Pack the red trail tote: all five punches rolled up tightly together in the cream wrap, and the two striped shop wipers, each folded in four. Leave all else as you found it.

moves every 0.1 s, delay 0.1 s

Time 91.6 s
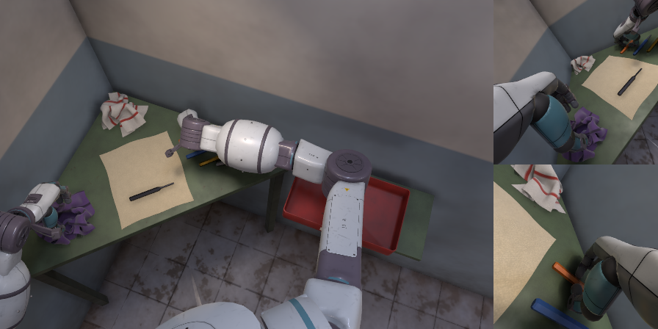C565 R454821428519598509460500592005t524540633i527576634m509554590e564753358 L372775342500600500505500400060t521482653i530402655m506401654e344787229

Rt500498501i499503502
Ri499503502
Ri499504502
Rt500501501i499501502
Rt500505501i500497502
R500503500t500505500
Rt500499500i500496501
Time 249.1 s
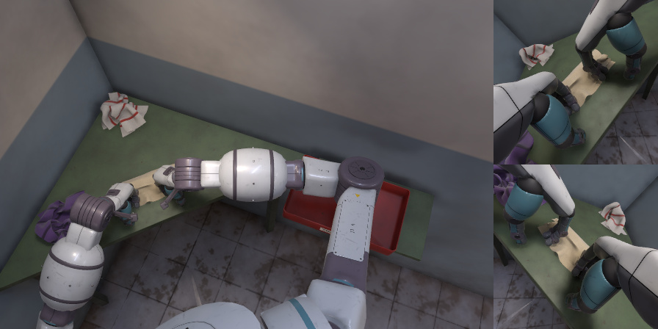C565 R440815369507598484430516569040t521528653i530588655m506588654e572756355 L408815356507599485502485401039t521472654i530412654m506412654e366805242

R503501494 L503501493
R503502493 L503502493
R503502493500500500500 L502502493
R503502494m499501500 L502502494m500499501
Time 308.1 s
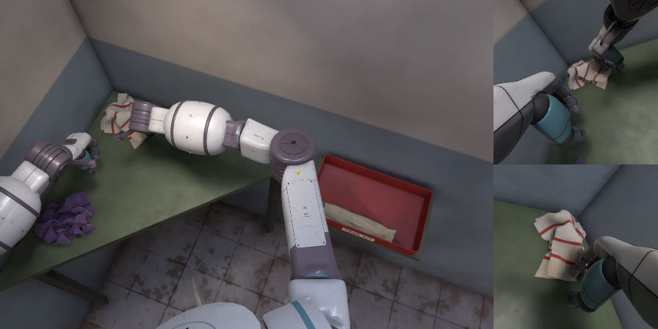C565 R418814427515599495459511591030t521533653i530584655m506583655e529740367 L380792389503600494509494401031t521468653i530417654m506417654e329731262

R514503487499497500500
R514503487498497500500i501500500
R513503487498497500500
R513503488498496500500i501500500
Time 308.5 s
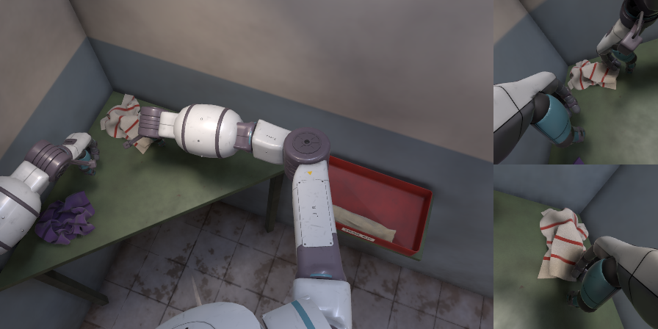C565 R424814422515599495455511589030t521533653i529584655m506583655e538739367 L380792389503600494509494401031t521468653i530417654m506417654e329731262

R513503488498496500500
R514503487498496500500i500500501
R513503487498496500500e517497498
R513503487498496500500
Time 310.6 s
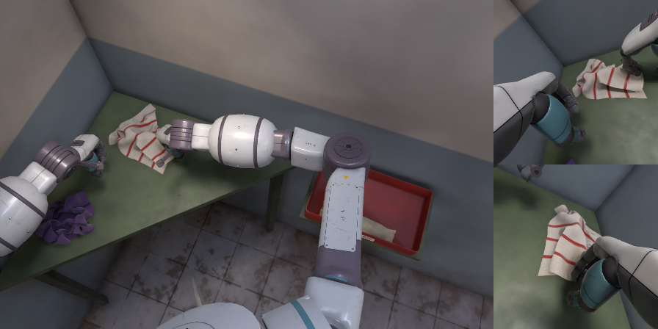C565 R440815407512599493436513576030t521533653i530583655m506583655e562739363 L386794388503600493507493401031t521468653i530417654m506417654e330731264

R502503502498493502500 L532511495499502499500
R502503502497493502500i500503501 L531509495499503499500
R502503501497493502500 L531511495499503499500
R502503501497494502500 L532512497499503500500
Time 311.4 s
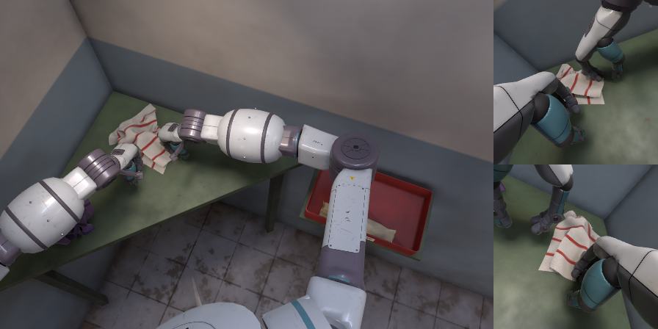C565 R440815408507599490423512563030t521533653i530584655m506583655e566738362 L412804385503599490501490400031t521468653i530417654m506417654e337737274

L528517505500503501500
L523513504
Ri500501500 L516511503501501501500
L508508502
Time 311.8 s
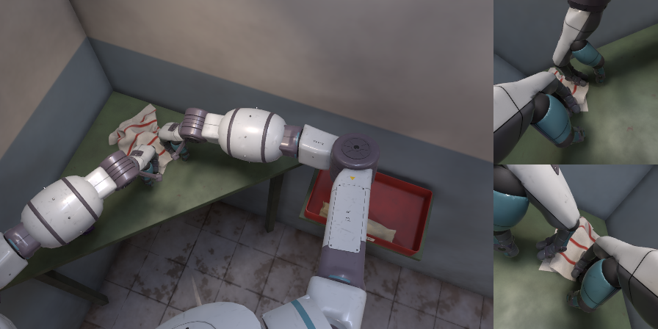C565 R440815408507599489423512562030t521533653i530584655m506583655e566738362 L423810387502599490498490401031t521468653i530417654m506417654e343742280

L503508501500501500500
L500508500e500501500
L500511500e500502500
R501502500i501501501 L500509501
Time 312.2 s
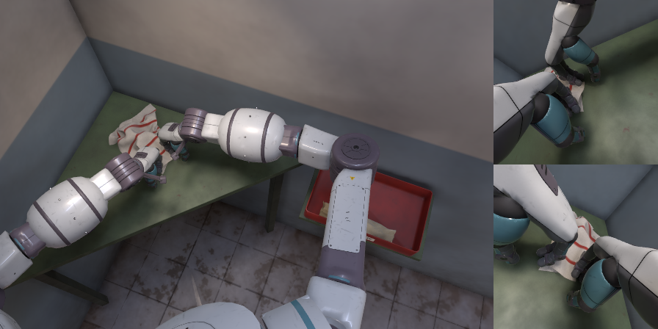C565 R440815408507599489423512562030t521533653i529583654m506583655e566738362 L424814387501600490496490401031t521468653i530417654m506417654e344743281

L500507500
L499505497
L498504494500501500500
Ri500501500 L497504490500502500500i500498501
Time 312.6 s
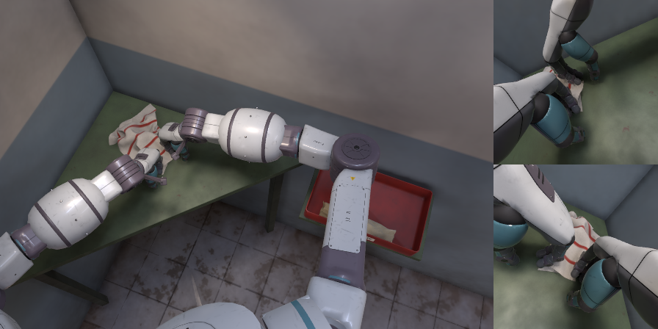C565 R440815408507599489423512562030t521533653i530583655m506583655e566738362 L424815387501600491496491400030t521468653i530418654m506417654e344744281

L496504487499503500500
L495504486499503500500
L495505486499503500500
L496505486499503500500
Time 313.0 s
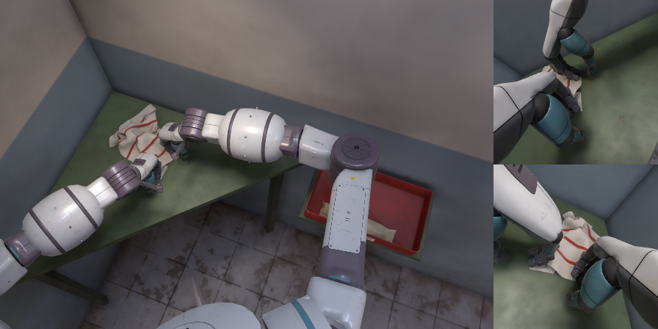C565 R440815408507599489423512562030t521533653i530583655m506583655e566738362 L423815382501600492493492401031t521468653i530417655m506417654e341744277

L495505486498502500500
L495505486498502499500
L495505485499503499500
Ri499500500 L495505485499503500500e492496489
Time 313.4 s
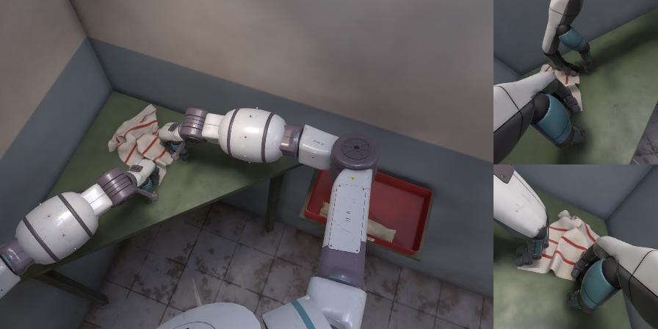C565 R440815408507599489423512562030t521533653i530584655m506583655e566739362 L421815377502600492489492401031t521468653i530416655m506417654e338744273

L496504486498503500500
L496505488498502500500i501499500
L497505491498502500500
hold
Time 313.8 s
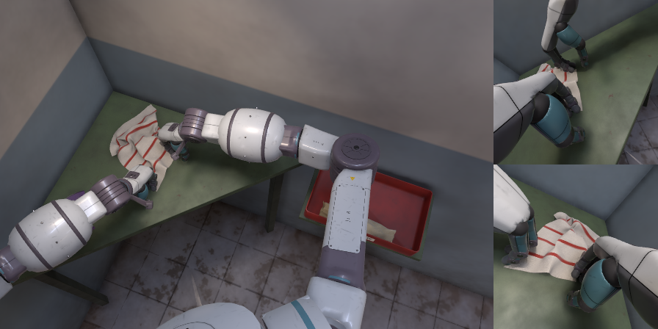C565 R440815408507599489423512562030t521533653i529583655m506583655e566738362 L420815372502600492485492401031t521468653i530416654m506417654e335743268

hold
Ri501501500
Li500500501
hold
R500498500 L499504499499500501500i499499501
R500493500500501499500 L500503498499500502500
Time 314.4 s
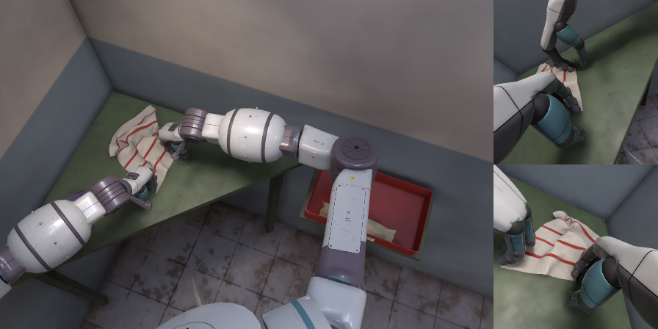C565 R440815408507599489423512562030t521533653i530583654m506583655e566738362 L420815372502600492484492402031t521468653i530417655m506417654e335742268

R500487501500502499500 L500502499
R500482500500503499500i500499500 L499502499500500502500i500499500
R503483497501505499500 L497502497500500502500
R506487495501506499500 L496502494
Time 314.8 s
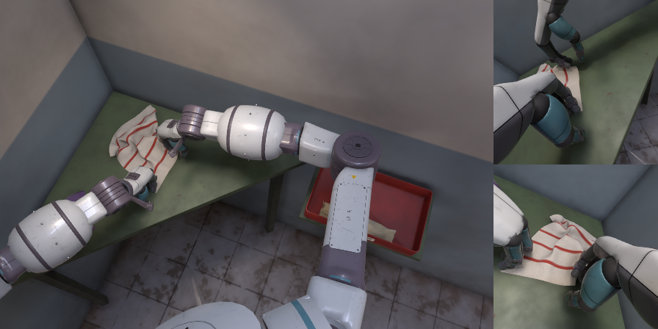C565 R441809408507599489425513565030t521533653i530583655m506583655e566736363 L420815371500600492484492402031t521468653i530417655m506417654e335742268

R507489494501507498500 L494502490
R507489494501507498500e505491500 L493502488499501500500
R507490494501507498500 L491502487
R508491494501507498500 L491502487
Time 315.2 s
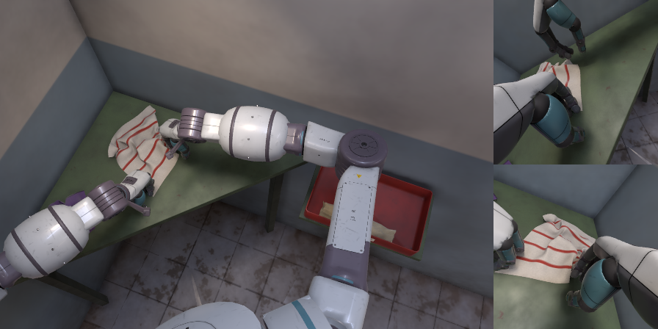C565 R444804405508599490432513572030t521533653i530583655m506583655e569734362 L417815368499600492484492402031t521468653i530416655m506417654e333742265

R509492493501507497500 L491502486
R508491494501507498500 L491502486
R506492495501506498500 L491502486499501500500i500500499
R504494496501504498500 L491502487
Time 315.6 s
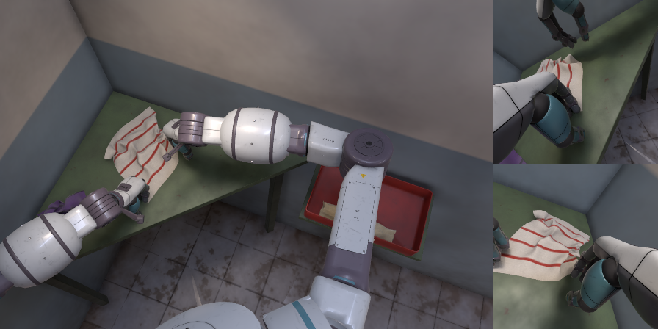C565 R447800403510599491440513579030t521533653i530583655m506583655e571732362 L414815362499600492484492402031t521468653i530416655m506417654e330741259

R502497498 L491502487
R501500499500501500500 L491501487
L492501487e493494487
L492501487500501500500i500500501
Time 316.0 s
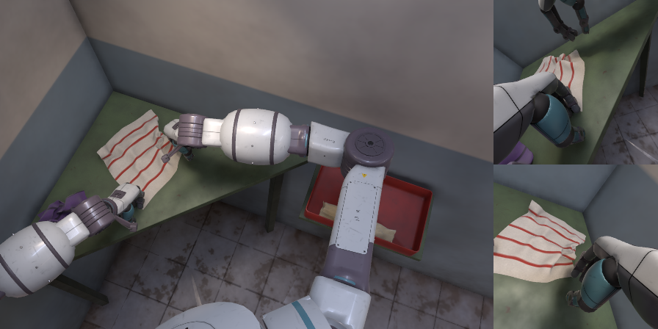C565 R448799402511599491443513581030t521533653i530583655m506583655e572731362 L410815357499600492483492402031t521468653i530417654m506417654e327741253

L491501487
L492501487
L491501487
L492501488499501500500
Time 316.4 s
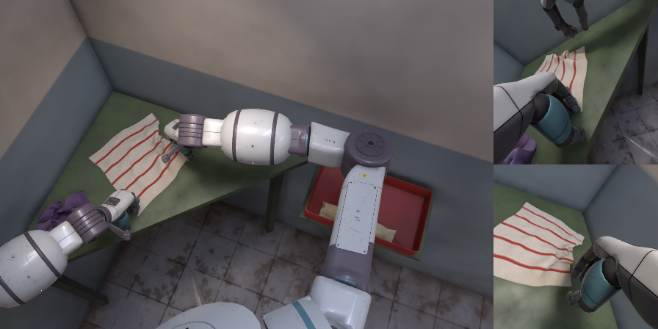C565 R448799402511599491443513581030t521533653i530583655m506583655e572731362 L407815352499600492482492402031t521468653i530417655m506417654e325739247

L493501490
L495502493
L497502496
hold
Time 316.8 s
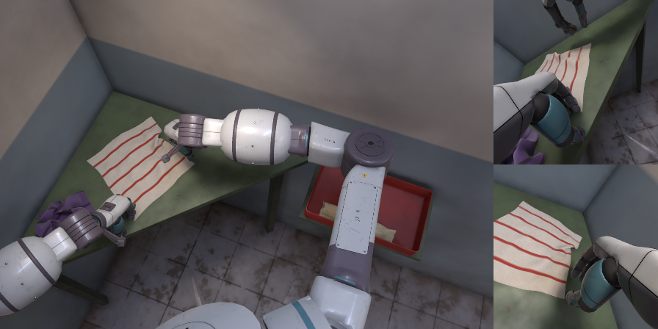C565 R448799402511599491443513581030t521533653i530583655m506583655e572731362 L404815348499600492481492402031t521468653i530417655m506417654e323738242

hold
hold
R501504499
R503508497500499499500
R505513494
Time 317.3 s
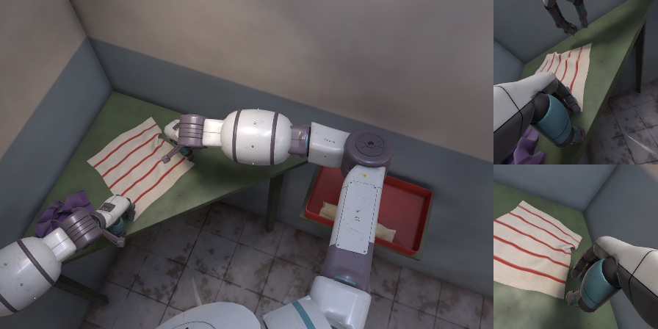C565 R449801401511599491442514581030t521533653i530583655m506583655e572732362 L404815348499600492481492402031t521468653i530417655m506417654e323738242

R506516492501498500500
R508519492e509505496
R508518492501498500500
R506514494 Li501499500
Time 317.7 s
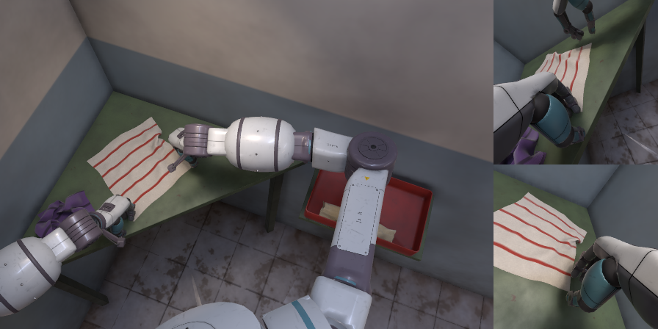C565 R452807398512599493441513580030t521533653i530583655m506583655e575733360 L404815348499600492481492402031t521468653i530417655m506417654e323738242

R503511495501499500500
R502508498
R501507499 L500501500
R501508500
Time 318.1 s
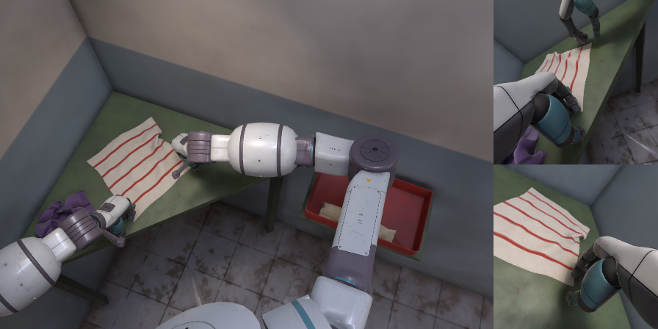C565 R453811397512599494440512579030t521533653i530583655m506583655e576735359 L404815348499600492481492402031t521468653i531417654m506417654e323738242

R500510500 Li499499501
R500509500
R500506500
R501503499 Li500499500
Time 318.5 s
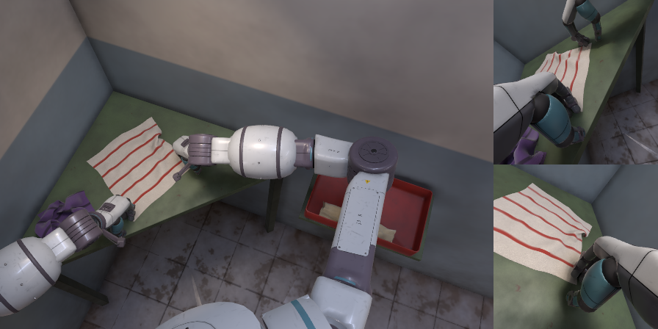C565 R453815397512599494440512579030t521533653i530583655m506583655e576737359 L404815348499600492481492402031t521468653i530417655m506417654e323738242

R503502497500501500500
R506502494500503500500
R507501493500504499500
R508501492500503499500
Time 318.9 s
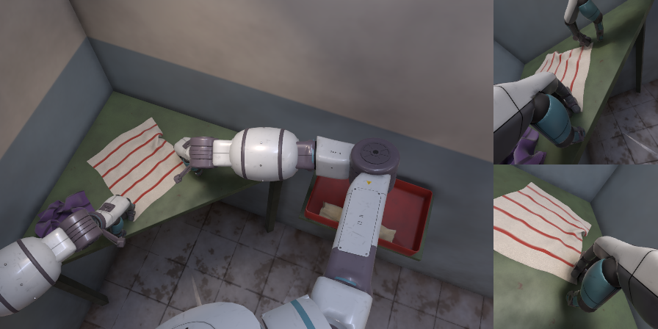C565 R455815395511599494442511581030t521533653i530583654m506583655e577738358 L404815348499600492481492402031t521468653i530417655m506417654e323738242

R508501491500503499500i499501500e506497498
R508501491500503499500
R507501491500503499500
R507501492500503499500
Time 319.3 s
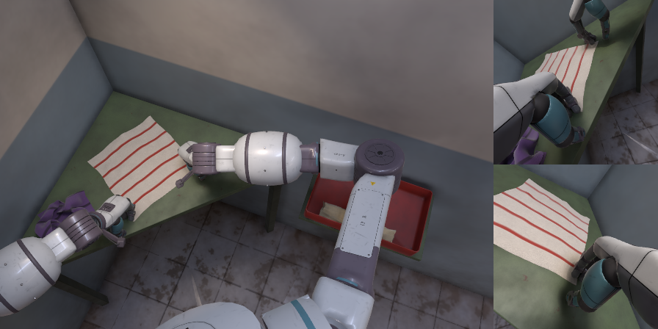C565 R458815392512599494446512583030t521533653i529583654m506583655e580737357 L404815348499600492481492402031t521468653i530417655m506417654e323738242

R508501492499503500500
R508501491499503500500i501500500
R507501492500503499500
R505501493500503499500
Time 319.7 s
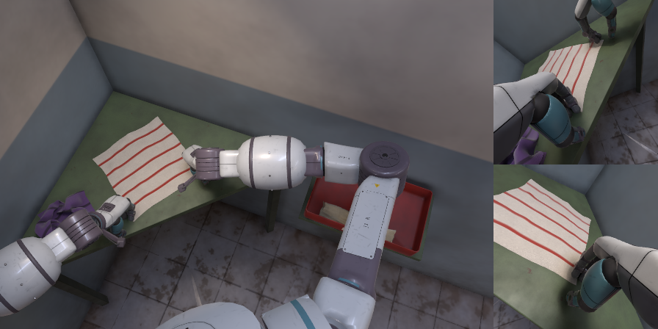C565 R461815388512599493450512586030t521533653i530583654m506583655e583738356 L404815348499600492481492402031t521468653i530417655m506417654e323738242

R504501495
hold
Ri500500501
hold
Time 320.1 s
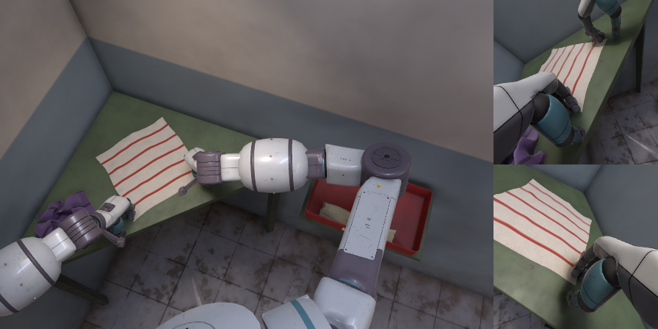C565 R462815386512599493451512587030t521533653i530583655m506583655e584738355 L404815348499600492481492402031t521468653i530417655m506417654e323738242

hold
R500496500500499501500t500498500i500503500m500502500 L500493500500495500500t500501500i500497500m500498501
R500490501501497502500t500495500i500507500m500505500 L499485501501490501500t500505500i500493500m500495501
R497485505501496502500t500492500i500510500m500508500 L498484509502487501500t500508500i500491500m500492500
R492486509501497502500t500490500i500510500m500510500e497492503 L497489518502487501500t500510500i500491500m500490500e504500514
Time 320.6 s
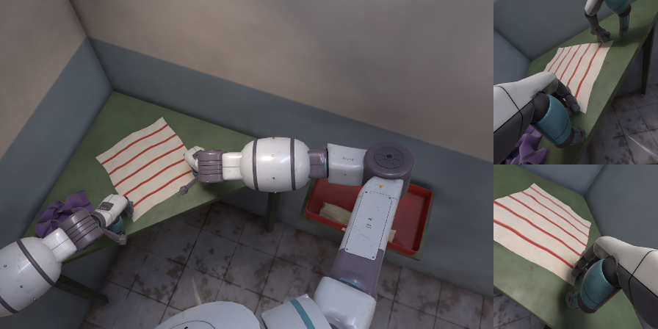C565 R462812387510599494449510585037t521529653i530588655m506587655e585737355 L404811348499600493490493401038t521471653i530412655m506413655e323738242

R485493515501497502500t500489500i500509499m500511500e490495506 L496497525502487501500t500511500i500491500m500489500e507502520
R481500520501496502500e486499507 L494500528502487501500
R480503522501496502500i500503500 L495503528502488501500
R479502522502497503500 L495502528502488501500
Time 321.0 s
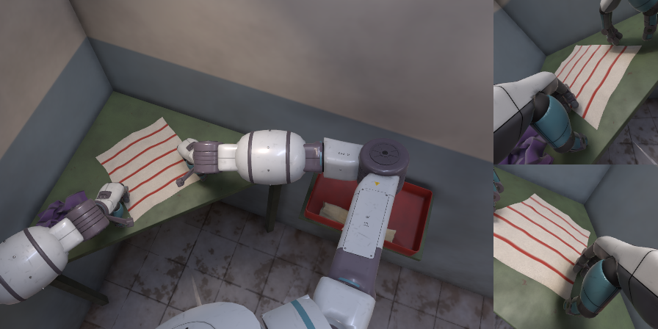C565 R456810393508600496444508583060t521518653i530598654m506599655e582735357 L402810358500600495509495401061t521482653i530402655m506401655e325739249

R480501521502497503500 L495502528502487501500
R480502521502496503500 L495502528502487501500
R480502522501496503500e484501506 L495502528502488501500e512505522
R479503521501497503500e483501506 L495502528502488501500e512504522
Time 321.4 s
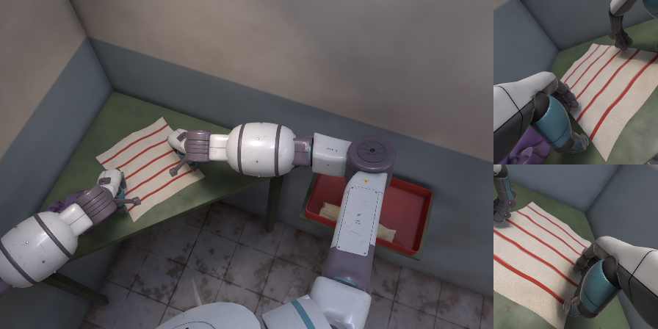C565 R446811403504600498439504579061t521517653i530599655m506599655e573737360 L400811371500600497529497404062t521483653i530401655m506401655e331743260

R480502522502497503500e483502505 L495502528503487501500e513505522
R481503520502496503500e484504504 L495502527503487501500e513506521
R484502517502496503500e488503503 L496501522502487501500
R488502512502497503500 L497502516502489501500
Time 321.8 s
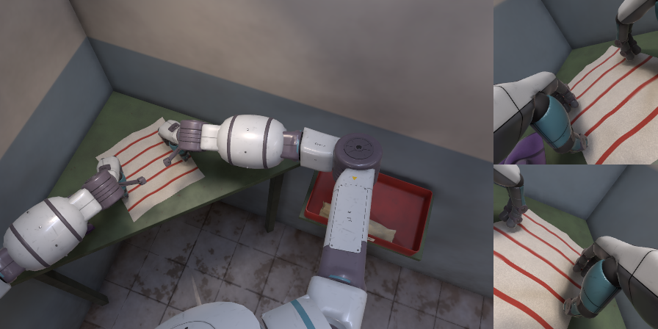C565 R439811411501600500436501577061t521517653i530599655m506599655e568738362 L398811381500600500544500410062t521483653i530401655m506401655e335744267

R494503507 L499504508502493501500
R499505502 L500506502501497501500
R500507499 L500508500
R500510499 L500510500
